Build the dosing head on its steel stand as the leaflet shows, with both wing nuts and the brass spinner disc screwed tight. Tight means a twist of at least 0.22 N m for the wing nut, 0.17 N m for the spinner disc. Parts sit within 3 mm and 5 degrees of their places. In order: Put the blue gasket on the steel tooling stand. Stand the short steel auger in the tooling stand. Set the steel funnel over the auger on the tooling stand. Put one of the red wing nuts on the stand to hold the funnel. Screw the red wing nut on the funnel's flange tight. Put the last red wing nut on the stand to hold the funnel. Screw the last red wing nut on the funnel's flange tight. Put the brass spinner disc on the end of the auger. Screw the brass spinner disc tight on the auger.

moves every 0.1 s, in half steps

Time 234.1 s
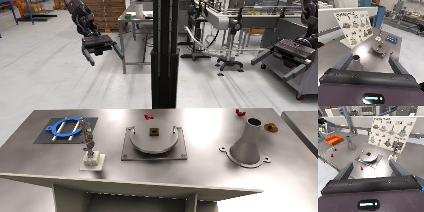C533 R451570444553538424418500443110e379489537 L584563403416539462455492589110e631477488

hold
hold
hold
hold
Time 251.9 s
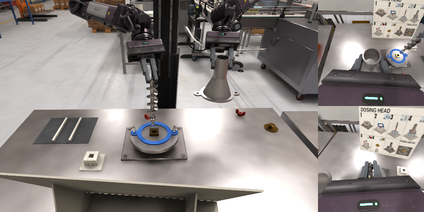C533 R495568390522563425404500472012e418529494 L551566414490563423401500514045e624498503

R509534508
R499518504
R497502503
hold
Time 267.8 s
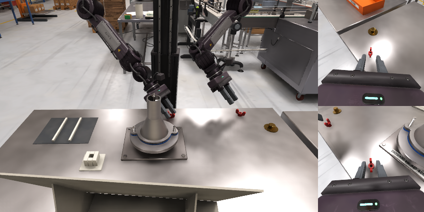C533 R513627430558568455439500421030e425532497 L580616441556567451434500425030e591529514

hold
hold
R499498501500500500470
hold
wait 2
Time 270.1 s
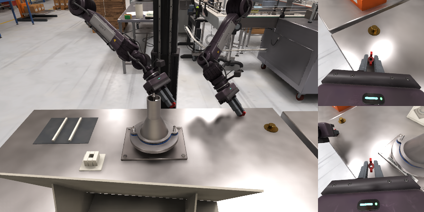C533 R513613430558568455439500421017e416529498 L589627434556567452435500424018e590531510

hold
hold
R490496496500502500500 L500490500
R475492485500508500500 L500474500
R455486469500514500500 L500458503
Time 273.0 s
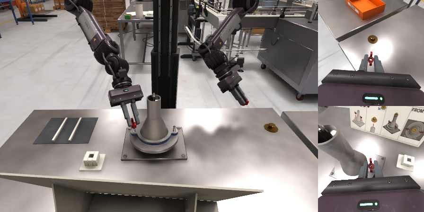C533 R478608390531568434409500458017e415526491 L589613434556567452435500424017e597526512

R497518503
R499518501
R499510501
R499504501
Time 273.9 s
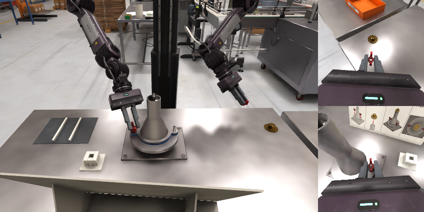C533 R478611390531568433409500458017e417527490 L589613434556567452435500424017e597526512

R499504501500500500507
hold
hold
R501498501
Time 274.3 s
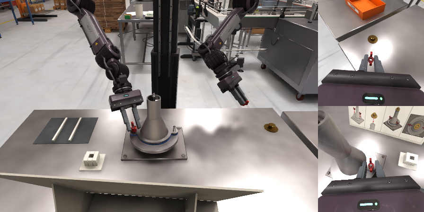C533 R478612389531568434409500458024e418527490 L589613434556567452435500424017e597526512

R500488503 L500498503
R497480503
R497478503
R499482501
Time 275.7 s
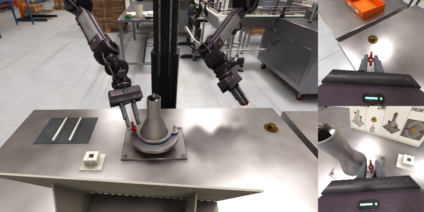C533 R478608390531568433409500458024e415526491 L589613434556567452435500424017e597526512

hold
hold
hold
hold
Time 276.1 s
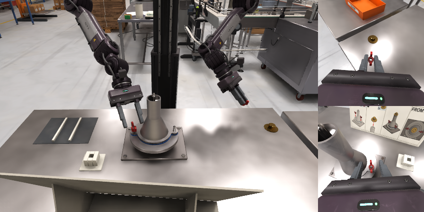C533 R478608390531568434409500458047e415526491 L589613434556567452435500424017e597526512

hold
R498500496500506500500
R495502485500518500500 L500498503
R490504472500526500500
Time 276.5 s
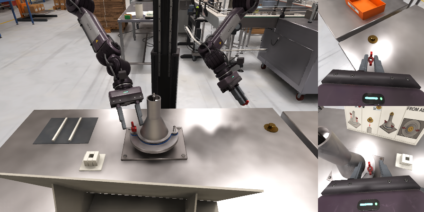C533 R477608387525568431406500466047e417527490 L589613434556567452435500424017e597526512

R480502463500526500500 L500500503
R465500470499526501500
R449500494499528501500
R444502519500528500500
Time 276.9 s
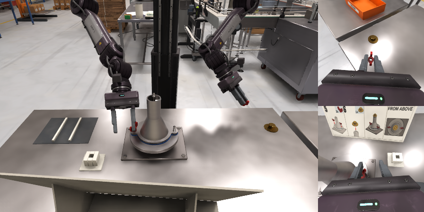C533 R470609383510568427401500487048e421528489 L589613434556567452435500424017e597526512

R454502542500528500500e493512540
R475504553500520500500
R498504558500510500500
R519504550
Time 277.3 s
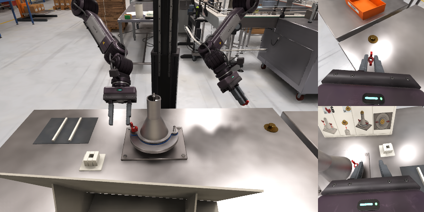C533 R466609393501568427400501500047e419530498 L589613434556567452435500424017e597526512

R540502534
R550498508
R549496485
R538496467
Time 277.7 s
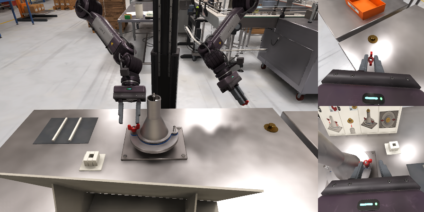C533 R475609393500568427400500500046e423532497 L588613435556567452435500424017e597526512

R519498455
R494502454500498500500
R473502459
R454502479
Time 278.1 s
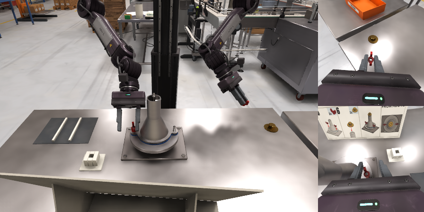C533 R472609383501568427400500499047e427531490 L589613434556567452435500424017e597526512

R447500508
R455500534
R471502549
R492504553e484504535
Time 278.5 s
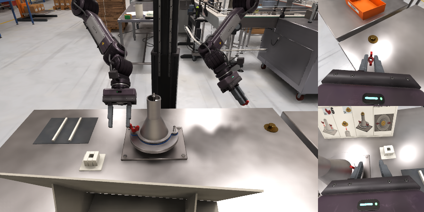C533 R466609388501568426400501499047e420530495 L589613435556567452435500424017e597526512

R515504552
R534502537
R549496512
R549496488
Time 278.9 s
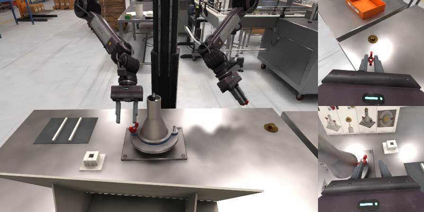C533 R472609395500568427400500500046e421531499 L588613434556567452435500424017e597526512

R540496469
R518498457
R497500451
R477502457
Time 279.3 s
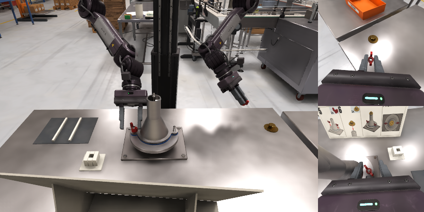C533 R475609385501568427400500499047e428531492 L589613434556567452435500424017e597526512

R454502476
R445500504
R452500532
R469502548
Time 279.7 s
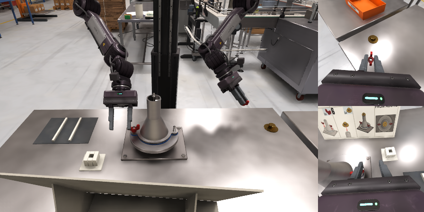C533 R466609387502568426400501499047e422530493 L589613434556567452435500424017e597526512

R489504553
R512504549
R533504541e512510519
R547498516
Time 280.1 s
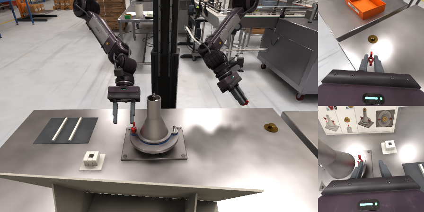C533 R469610395501568427400500499046e420531499 L589613434556567452435500424017e597526512

R551496492
R540496471
R522498458
R498500455
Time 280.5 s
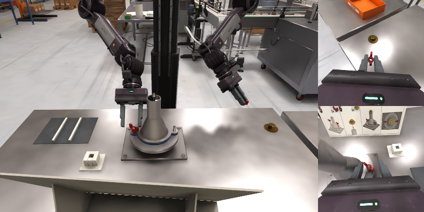C533 R476609388501568427400500499047e427532494 L589613435556567452435500424017e597526512

R478502456
R458502472
R448500501
R450500528
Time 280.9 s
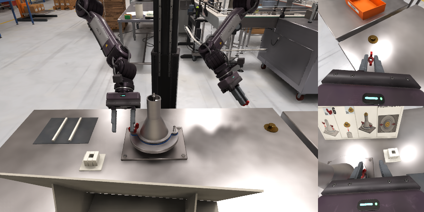C533 R468610384502568427400501498048e425531492 L589613434556567452435500424017e597526512

R465502547
R489504553
R511504553
R529504543
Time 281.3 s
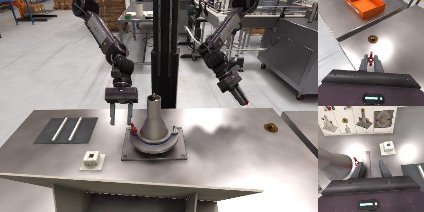C533 R467610394501568427400500499047e419531498 L589613434556567452435500424017e597526512

R546498518
R548496495
R542496478
R526498469
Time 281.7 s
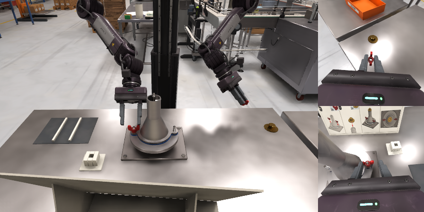C533 R475610392501568427400500499046e425532496 L589613435556567452435500424017e597526512

R510498466
R496500472e516500485
R482500481
R473502491500502500500
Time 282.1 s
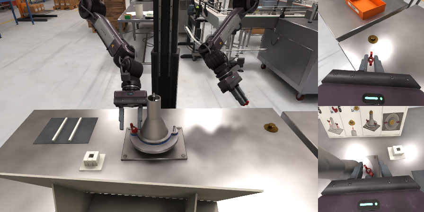C533 R475610386502568427400501498048e428532493 L589613434556567452435500424017e597526512

R467500491
R467502491
R469502493
R474502495
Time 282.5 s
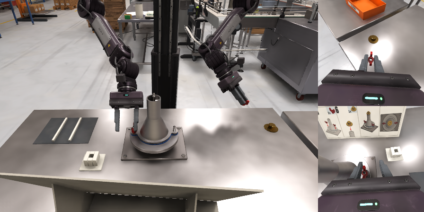C533 R472610385502568427400501498049e427531492 L589613435556567452435500424017e597526512

hold
hold
hold
hold
L494496500
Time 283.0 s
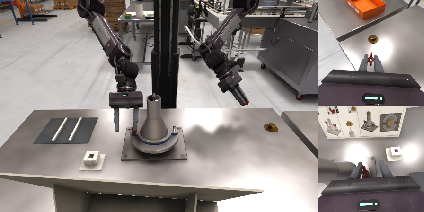C533 R472610385503568427400502498050e426531492 L589613435556567452435500424017e597526512

hold
L494498500
hold
hold
hold
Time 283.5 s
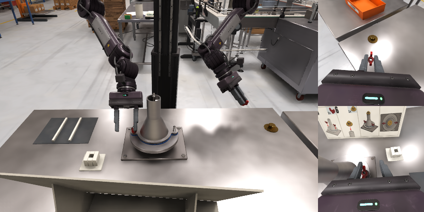C533 R472610385503568427400502498050e426531492 L588613434556567452435500424017e597526511

R470502500499514504507
R463502504499522504500
hold
R468502503
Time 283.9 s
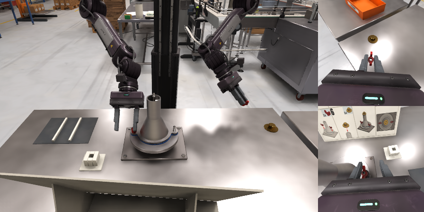C533 R471610385498568427400502505051e428532493 L589613434556568452435500424017e597526511

hold
hold
hold
hold
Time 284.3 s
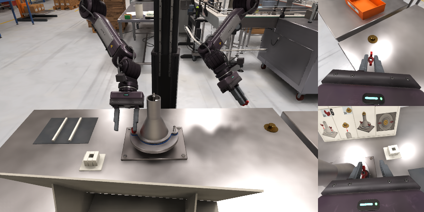C533 R471610385498568427400502505051e428532493 L589613434556567452435500424017e597526512

R469502501500506506500
hold
L497496503
hold
hold
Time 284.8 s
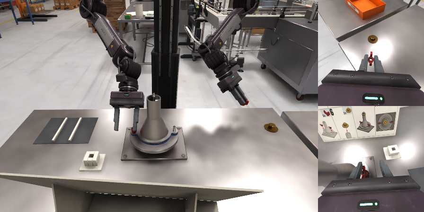C533 R471610385497568427400502506051e428532493 L589613434556567452435500424017e597526512

R480486504 L483494495499508499500
R492470509 L466492487499516499500
R498450531 L448488480500522500500
R501438558 L432486476500530500500
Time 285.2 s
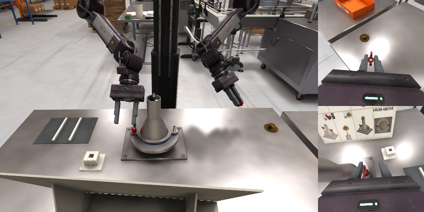C533 R471603389494568427400500508047e425532495 L580611430549567445425500434017e597527510

R499452584497500500500 L425486472499536501500
R491472592494500500500e454496556 L425486469499536501500
R487486591494500500500e460494555 L424486465500538500500
R484492580494500500500 L424488465500538500500
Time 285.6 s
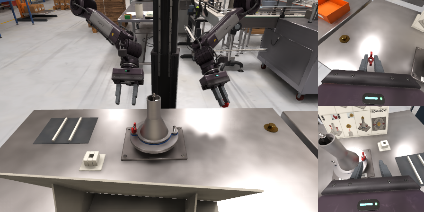C533 R469597409494566425400500507047e415530506 L563608423532567433409500458017e597527507

R484496562494500500500 L422486466499538501500
R490498543 L421486468500538500500
R495498523 L422486469500536500500
R498498509 L421486471499536501500
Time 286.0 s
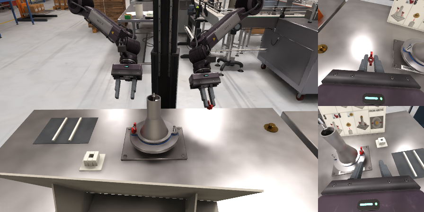C533 R467597416495564423400500507047e410529512 L545606415512567426401500484017e598527501

L421486471500538500500
L421486471500538500500
L422484472501538501500
L422486472501538501500
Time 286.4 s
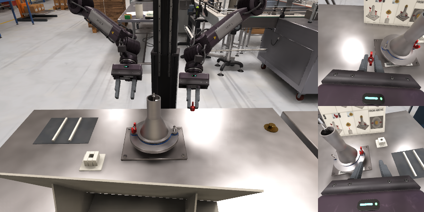C533 R467597416494564424400500507047e410529512 L528603408490567426401501514017e598527495

L428492472499534501500
L435500473499530501500
L457512476500520500500
L479522481
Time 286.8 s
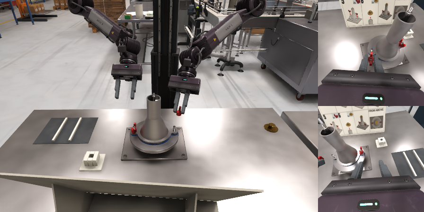C533 R467597416494564424400500507047e410529512 L516604402477567429405501532017e595528488

L493516490
hold
hold
hold
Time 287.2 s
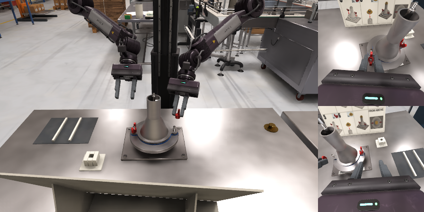C533 R467597416494564424400500507047e410529512 L515606401477567429405500532017e593528487

hold
hold
L501500501
L504500501
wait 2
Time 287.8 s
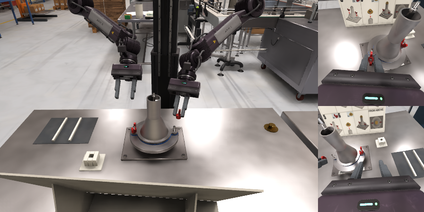C533 R467597416494564424400500507047e410529512 L516606401477567429405500532017e593528487

hold
L494498489
L489500476500502500500
L486500468
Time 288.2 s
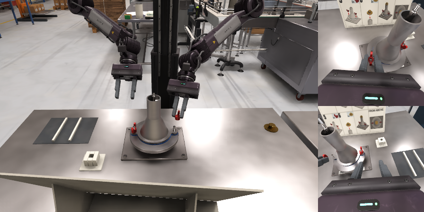C533 R467597416494564424400500507047e410529512 L515606398476567429405500532017e592529485

L484500464
L486500468501500501500
L491500478
L495502490
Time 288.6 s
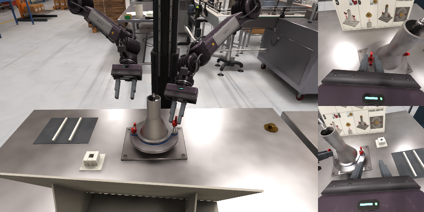C533 R467597416494564424400500507047e410529512 L512607391476567430405500532017e588530481

L499506499
L501512501
L501518501
L500518503
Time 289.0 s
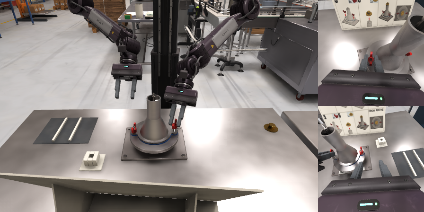C533 R467597416494564424400500507047e410529512 L512610391476567430405500532017e586530481

R500500500 L499510501
L500506503
L500504503
L500502503
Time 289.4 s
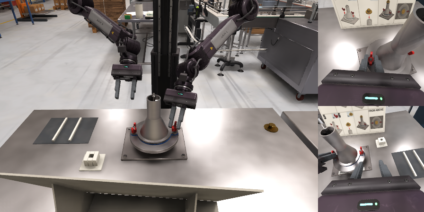C533 R467597416494564424400500507047e410529512 L512611391476567430405500532017e585531481

hold
hold
L500502503501500499515
L500502503501500499507
hold
